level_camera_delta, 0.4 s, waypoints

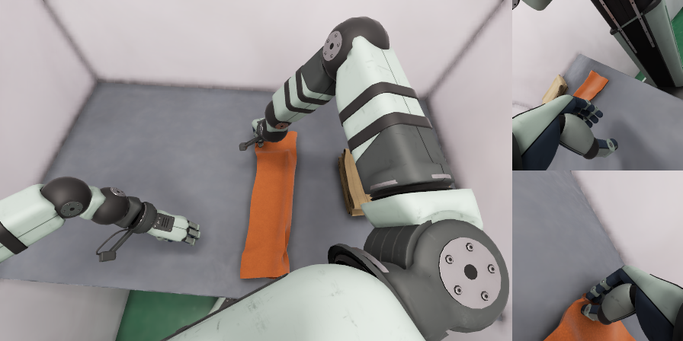R 9 674 500, 0 100 1, -26 -1 97, 9, tips 12 21 105, 18 40 105, 3 46 106, -11 40 102. L -184 619 156, 0 100 1, -100 0 9, 40, tips 13 -13 104, 18 -66 105, 3 -65 105, -10 -66 102. Base. Head -26 60. Camera 1509, 0 87 50, 100 0 0

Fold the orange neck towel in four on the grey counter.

R501506498499500500491t506542479i497480489m501487493r500498500 L500500500500500500499t500500500i500499500m500499500r500500500 B500500500
